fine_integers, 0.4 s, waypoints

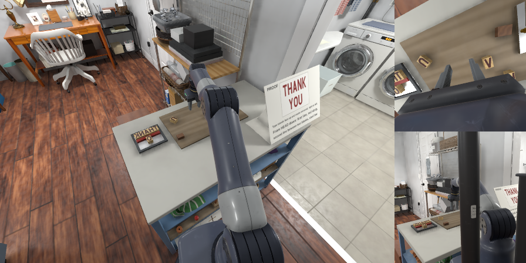R 749 -2 95, 15 5 -99, 27 -96 0, 44. Base. Head -12 47. Camera 20 137 688, 67 -14 -73, -21 -98 0
74860,-174,9550,-30770,-4291,-2376,4370,0,0,0,-2079,8205

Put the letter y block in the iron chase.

77162,-4700,9650,-31075,-168,-4222,4370,26,-26,5,-2055,8205
